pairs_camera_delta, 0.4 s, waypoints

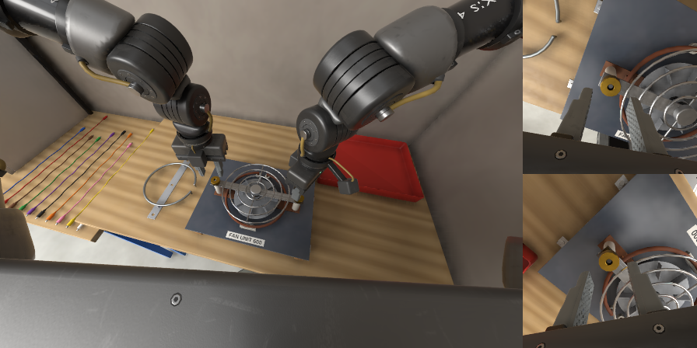R 104 41 449, 0 57 82, -68 60 -42, 40. L -138 -7 481, 0 58 82, 100 4 -3, 40. Base. Head 3 55. Camera 583, 0 -57 -82

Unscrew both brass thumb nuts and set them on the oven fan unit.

R: position x=+1 y=+22 z=+31 rotation rx=+0.0 ry=+0.7 rz=+1.0 | L: position x=+0 y=+22 z=+33 rotation rx=+0.4 ry=+1.0 rz=+1.5 grip=+1 | base forward=+0 left=+0 turn_left=+0.0
